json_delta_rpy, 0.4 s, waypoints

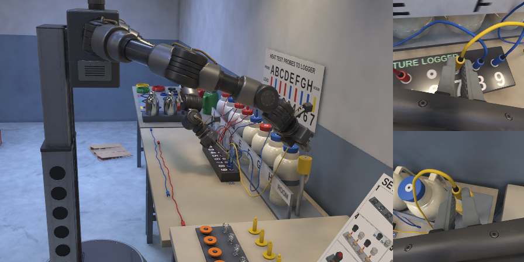R 729 -498 1034, 68 34 -65, 42 -91 -3, 11. L 585 -69 848, 70 -29 -66, -37 -93 1, 11. Base. Camera 118 -1598 1460, 20 93 -31, 98 -20 5

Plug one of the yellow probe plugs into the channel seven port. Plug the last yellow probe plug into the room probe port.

{"right": {"position": {"x": 1.3, "y": 0.5, "z": -9.1}, "rotation": {"roll": 0.1, "pitch": -0.1, "yaw": 0.0}, "grip": 0.00}, "left": {"position": {"x": 0.0, "y": 0.6, "z": -10.0}, "grip": 0.00}}
